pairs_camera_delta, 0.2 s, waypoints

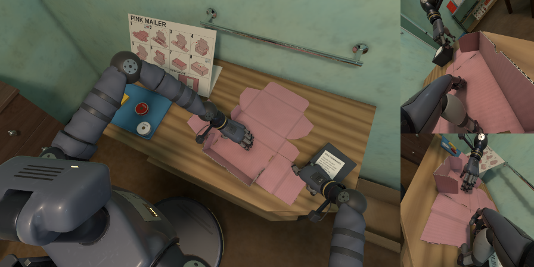R 374 175 867, 14 30 94, -53 -78 33, 30, tips 16 16 107, 16 78 108, 6 44 74, -10 41 64, -21 39 62. L 148 35 997, 21 31 93, -85 -41 33, 96, tips 16 13 123, 21 -106 124, 4 -105 125, -13 -107 122, -28 -104 102. Base. Camera 945, -12 -42 -90

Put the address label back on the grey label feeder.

R: position x=-21 y=+35 z=+2 rotation rx=-2.1 ry=-2.0 rz=+1.2 thumb thumb_x=+0 thumb_y=+0 thumb_z=+0 index index_x=+0 index_y=+0 index_z=+0 middle middle_x=+0 middle_y=+0 middle_z=+0 ring ring_x=+0 ring_y=-1 ring_z=-1 little little_x=+1 little_y=+0 little_z=+1 | L: position x=-1 y=+2 z=+4 rotation rx=+0.1 ry=+0.0 rz=+0.1 thumb thumb_x=-1 thumb_y=-1 thumb_z=+0 index index_x=+0 index_y=+0 index_z=+0 middle middle_x=+0 middle_y=+0 middle_z=+0 ring ring_x=+0 ring_y=+1 ring_z=+0 little little_x=+0 little_y=+1 little_z=+0 | base forward=+0 left=+0 turn_left=+0.0
